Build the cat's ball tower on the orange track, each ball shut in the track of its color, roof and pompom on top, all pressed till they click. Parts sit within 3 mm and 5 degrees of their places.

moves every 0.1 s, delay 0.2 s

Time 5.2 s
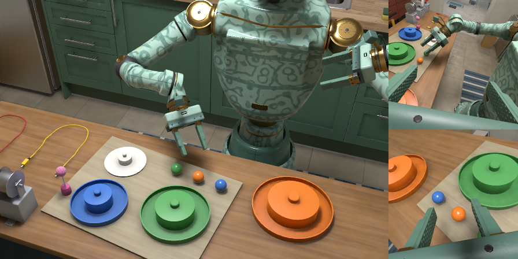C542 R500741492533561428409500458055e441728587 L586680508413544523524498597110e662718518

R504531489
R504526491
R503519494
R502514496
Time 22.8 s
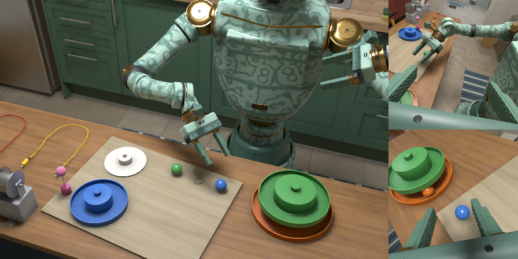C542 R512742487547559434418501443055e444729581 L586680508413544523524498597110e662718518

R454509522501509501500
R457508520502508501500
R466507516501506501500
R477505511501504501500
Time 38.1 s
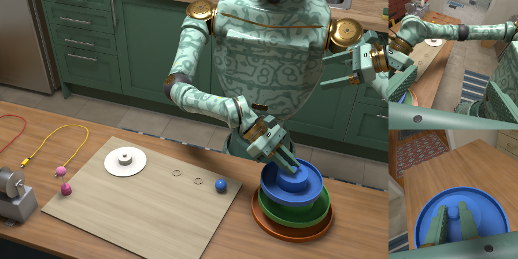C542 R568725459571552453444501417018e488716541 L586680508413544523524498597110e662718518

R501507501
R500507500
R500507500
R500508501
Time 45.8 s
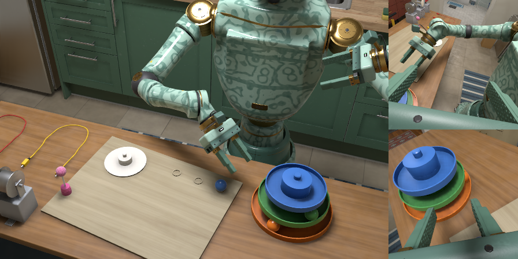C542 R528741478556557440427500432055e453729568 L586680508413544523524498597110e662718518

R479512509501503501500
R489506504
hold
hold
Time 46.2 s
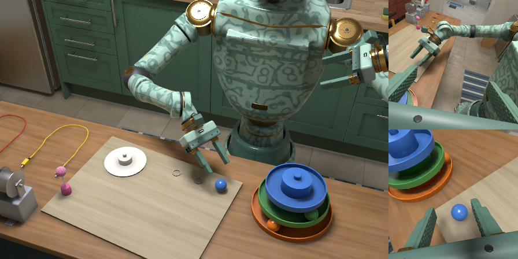C542 R516747483551559437423500437055e448730576 L586680508413544523524498597110e662718518

R500499501
R500501500
R504508495
R508516491
R509518490
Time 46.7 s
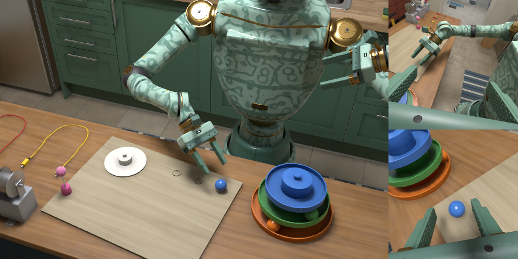C542 R516748483551559438423501437055e448730576 L586680508413544523524498597110e662718518

R508518491
R506515493
R504512495
R503511496
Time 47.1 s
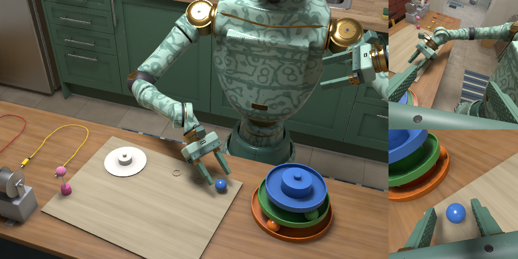C542 R520756479552559438423501436055e453734573 L586680508413545523524498597110e662718518

R502510497
R501506499
R500502500500501500500
hold
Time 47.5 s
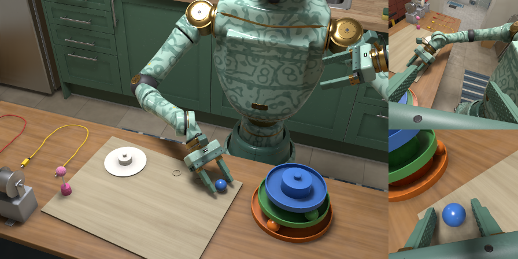C542 R521761477552559438423501437055e455736572 L586680508413545523524498597110e662718518

R501499501
hold
R500499501500500500460
R500499500500500500460
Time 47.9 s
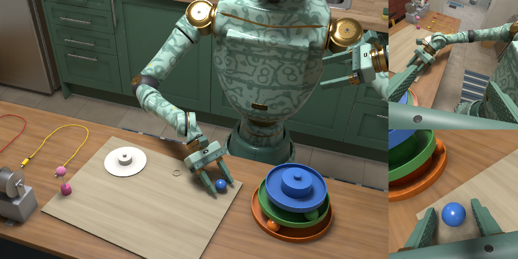C542 R521761477551559437422501437055e455736572 L586680508413544523524498597110e662718518

R500499500500500500460
R500500501500500500490
R500500501500500500490
R500499500500500500490
hold
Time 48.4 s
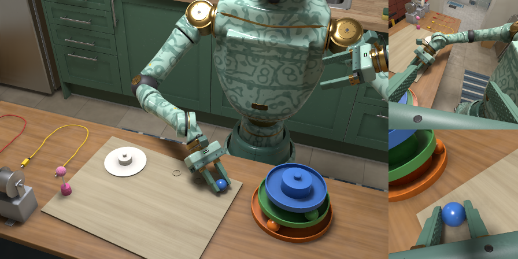C542 R521761477551559437422501437034e455736572 L586680508413544523524498597110e662718518

hold
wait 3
R502488500
R505475500
R514466498500498500500
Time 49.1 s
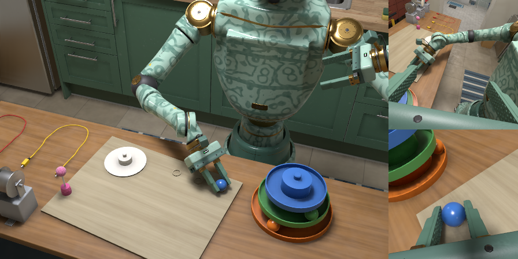C542 R521759477551559437422501437034e455736572 L586680508413544523524498597110e662718518

R524462495499495500500
R532464492499492500500
R538467491499490499500
R542469491499490499500
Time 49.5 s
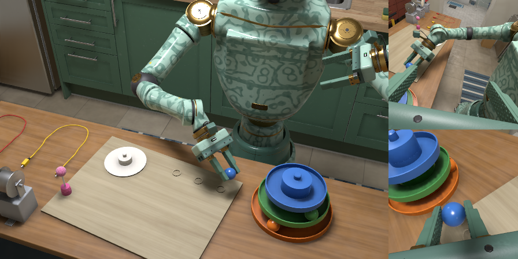C542 R531744474555558441427500432034e458729563 L586680508413545523524498597110e662718518

R542471492499490499500
R541471492499491499500
R538473492499492500500
R529480494499493500500
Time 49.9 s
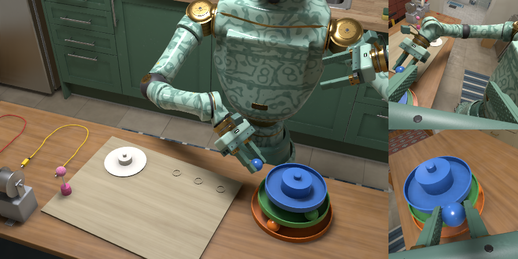C542 R549731470564557449438500422034e469721550 L586680508413545523524498597110e662718518

R520486496500495499500
R510492498
hold
hold
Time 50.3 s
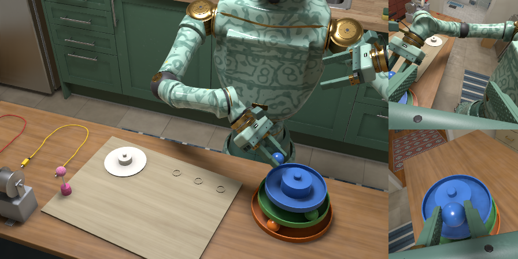C542 R559725468568557454444501417034e476716545 L586680508413545523524498597110e662718518

hold
R500509501
R500518501
R500521501
R499521500
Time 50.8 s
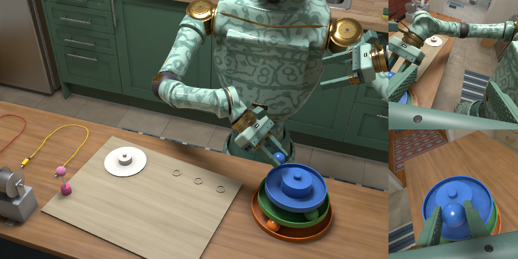C542 R559728468568557454444501417034e476719546 L586680508413544523524498597110e662718518

R499518500
R500514501
R500512501
R500510501
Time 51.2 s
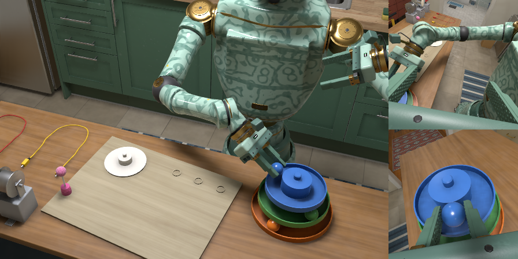C542 R558736468568556454444501417034e476723547 L586680508413544523524498597110e662718518

R500506501
R500501500500500500513
hold
hold
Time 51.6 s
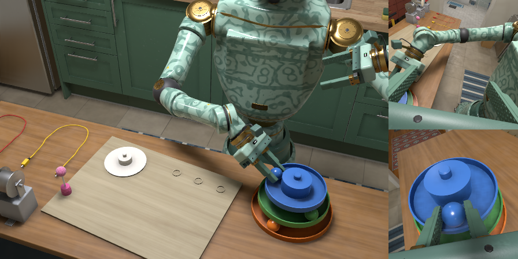C542 R558740468568556454444501417034e477725548 L586680508413544523524498597110e662718518

hold
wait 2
R496488503
R490478507
R475480514
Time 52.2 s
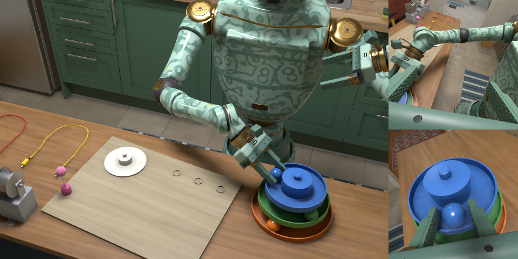C542 R558739468568557454444501417047e476724548 L586680508413544523524498597110e662718518

R462487519500501500521e468501518
R457495519500505500500
R457501517500510500500
R456504517500514500500
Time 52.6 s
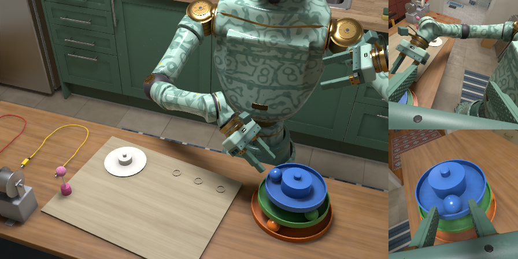C542 R548732473568556453443500418058e467722552 L586680508413544523524498597110e662718518

R453505518500516500500
R450506519500515500500
R449508520501514500500
R449509520501513500500
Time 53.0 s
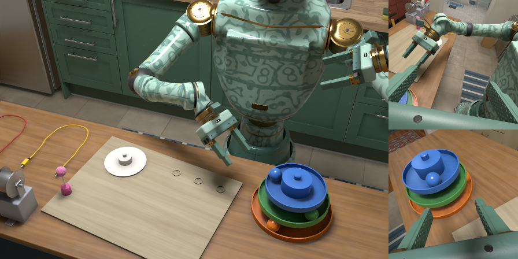C542 R526733482556556439426500433068e449726570 L586680508413544523524498597110e662718518

R449509520500512500500
R449509520500512500500
R449509520500512500500
R449509520500512501500
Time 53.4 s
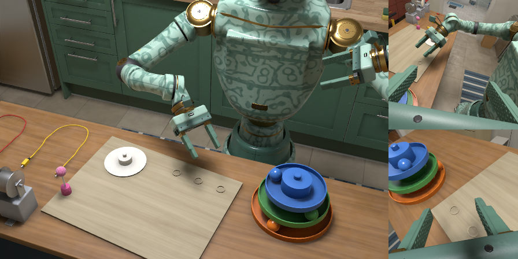C542 R503737491543556430414501448068e439725588 L586680508413544523524498597110e662718518

R449509520501512501500
R449508520500512500500
R450508520500512500500
R450509521500512500500
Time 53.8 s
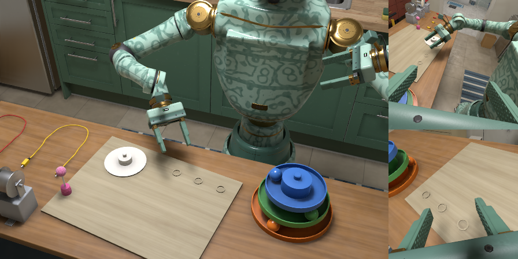C542 R481741499529557423406500465068e432720608 L586680508413544523524498597110e662718518

R450509520500512500500
R451508520500512500500
R453507519500511500500
R463505515500509501500
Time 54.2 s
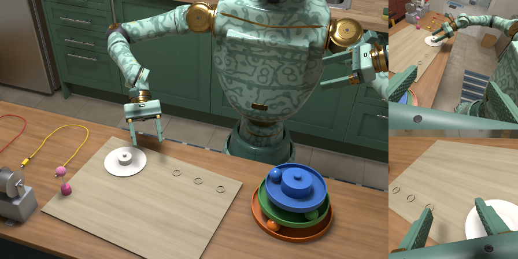C542 R459745508515557419402501482068e429707623 L586680508413544523524498597110e662718518

R475504511501506501500
R488502506501503500500
hold
hold
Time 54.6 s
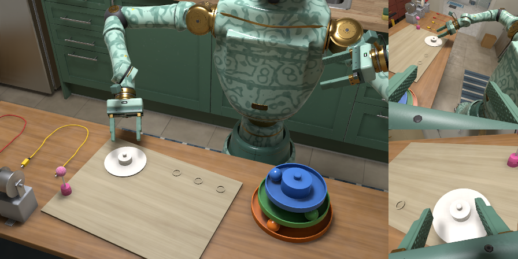C542 R444747514505557418400500493068e429698628 L586680508413544523524498597110e662718518

hold
R500508494
R501516488
R501519486
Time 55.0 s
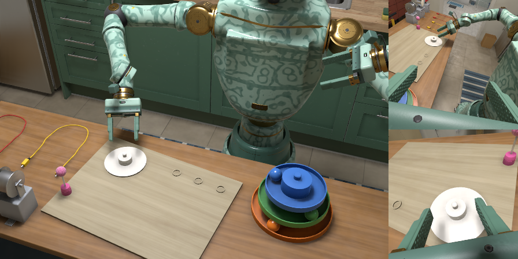C542 R444749513505557418400500494068e429701627 L586680508413544523524498597110e662718518

R501518488
R501514491e503517490
R501511494e502511493
R501511495e502510495
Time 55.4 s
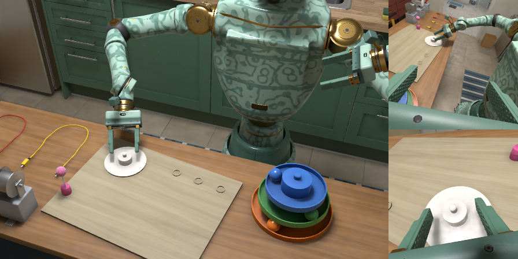C542 R445757508505558418400500494068e430712623 L586680508413545523524498597110e662718518

R501511496
R500505498
R500501500
hold
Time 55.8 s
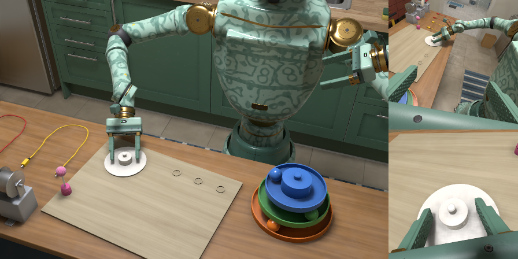C542 R445761506505557418400500494068e431715621 L586680508413545523524498597110e662718518

R500500501500500500460
R500500501500500500460
R500499501500500500460
R500499500500500500490
R500499500500500500490
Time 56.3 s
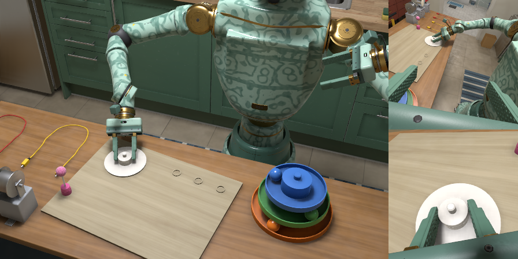C542 R445761506505557418400500494042e431715621 L586680508413544523524498597110e662718518

R500499500500500500490
hold
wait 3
R505488499
R511477496
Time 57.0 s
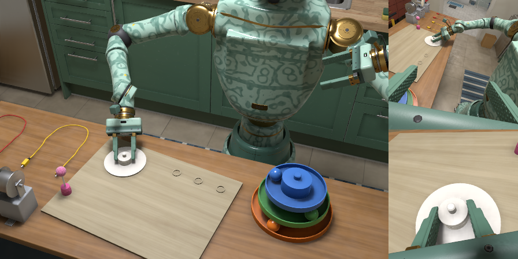C542 R445761506505558418400500494042e431715621 L586680508413544523524498597110e662718518

R522472490
R533472485
R537476483499496500500
R538480483499491500500
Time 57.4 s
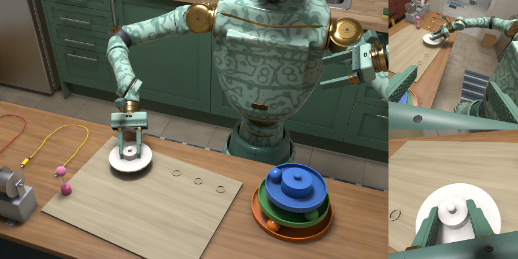C542 R454750502505558418400500494042e431717616 L586680508413545523524498597110e662718518

R538483483500487499500
R540484483500484500500
R543485482500484500500
R546484481500486500500
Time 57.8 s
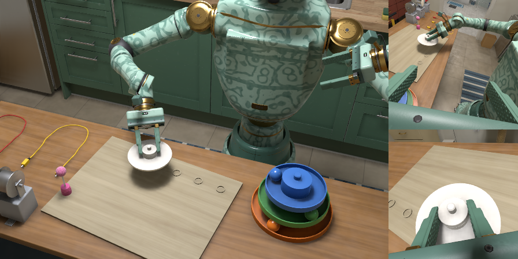C542 R471742494520557420403500476042e433722604 L586680508413545523524498597110e662718518

R547484480500487500500
R547485480500488500500
R547486480499489500500
R547485480499489500500
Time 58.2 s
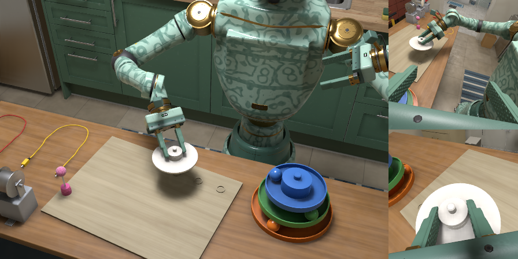C542 R491736485535558426410500457042e439724586 L586680508413545523524498597110e662718518

R546485481500489500500
R546485481500489499500
R546485481500489499500
R546485481500488500500
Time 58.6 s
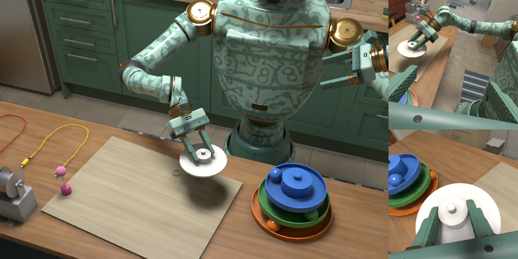C542 R512730476547557433418500442042e448723569 L586680508413545523524498597110e662718518

R546486482499487500500
R544487483499485500500
R538489485500484500500
R534490487500485499500
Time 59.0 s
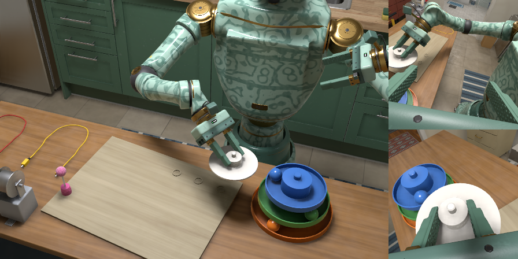C542 R532724467560558445432500426042e461717554 L586680508413545523524498597110e662718518

R536492485499491499500
R537494483499497500500
R531499485
R521504490
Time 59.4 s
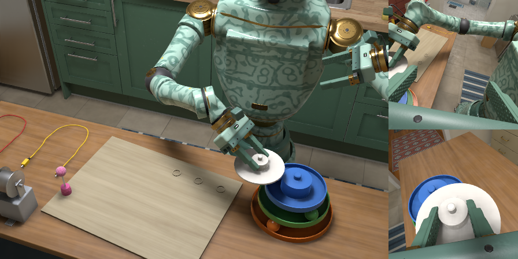C542 R548721460568557455444500417042e475712544 L586680508413545523524498597110e662718518

R509504495
hold
hold
hold
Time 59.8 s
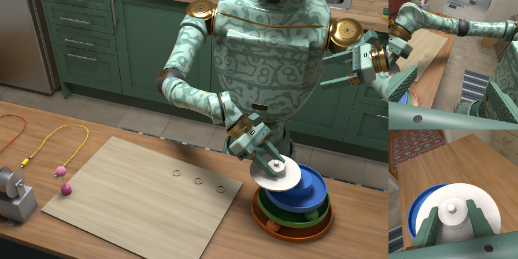C542 R554722457568557454444500417042e481711542 L586680508413545523524498597110e662718518

R509500502
R520501503
R527502504
R529502505
R525502505
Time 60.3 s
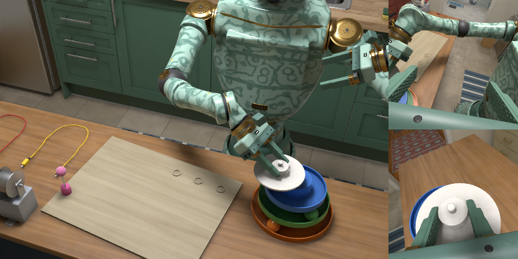C542 R560723458568557454444500417042e484711540 L586680508413544523524498597110e662718518

R518502504
R510504502
R505505501
R502506501
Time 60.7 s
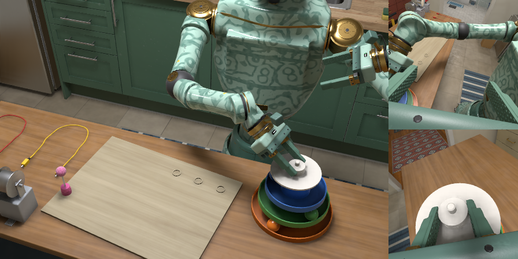C542 R570724460568557454444500417042e489712539 L586680508413544523524498597110e662718518

R500507501
R499508501
R500509501
R500510501
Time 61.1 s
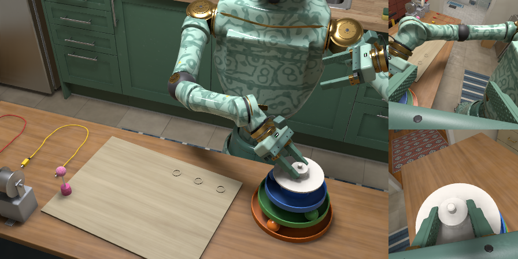C542 R570727460568557454444500417042e489714540 L586680508413544523524498597110e662718518

R500511500
R500514500
R500519500
R500519500503500502500
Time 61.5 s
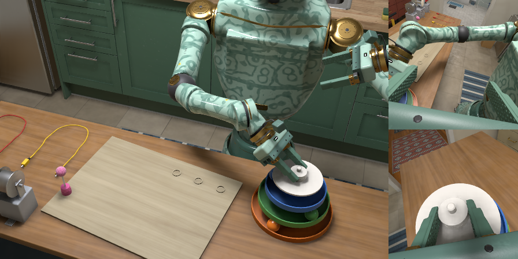C542 R570730460569556453444500417042e489716541 L586680508413545523525499597110e662718518

hold
hold
R500515500
R500510500
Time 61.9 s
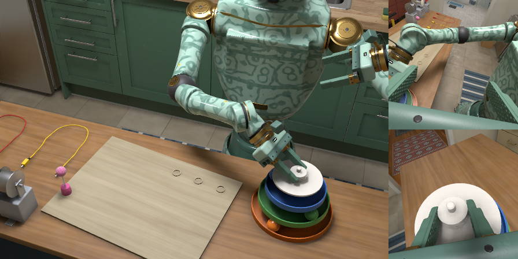C542 R570730460569554452443499418042e489717541 L586680508413545523524499597110e662718518

R500503500
R500496501
R500491501
R501490501
hold
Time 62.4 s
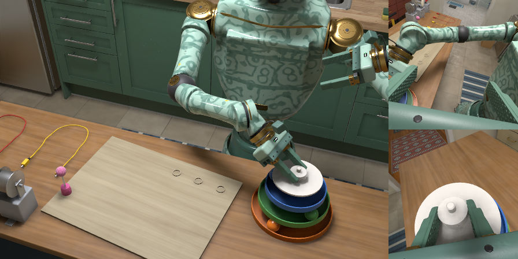C542 R570730460567558454443500417042e489715540 L586681508413544523524498597110e662718518

R500495501
hold
hold
hold
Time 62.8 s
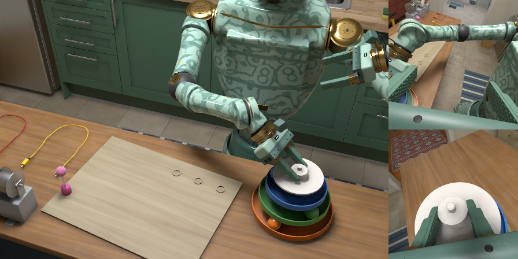C542 R570729460567558454444501417042e490714540 L586680508413544523524498597110e662718518

hold
hold
hold
hold
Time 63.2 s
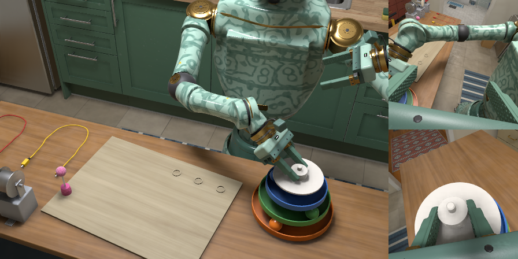C542 R571729460567558454444500417042e490714540 L586680508413544523524498597110e662718518

hold
hold
hold
hold
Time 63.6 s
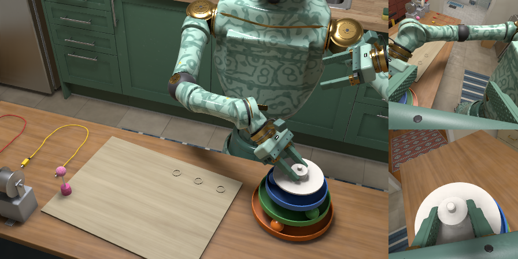C542 R571729460567558454444500417042e490714540 L586680508413544523524498597110e662718518

hold
hold
hold
hold
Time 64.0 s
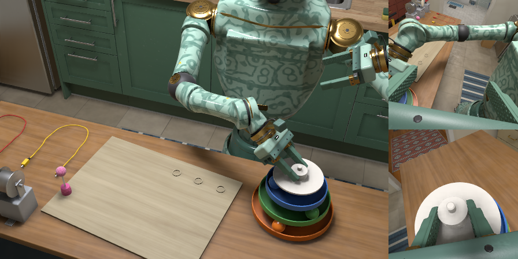C542 R571729460567558454444500417042e490714540 L586680508413544523524498597110e662718518

hold
hold
hold
hold
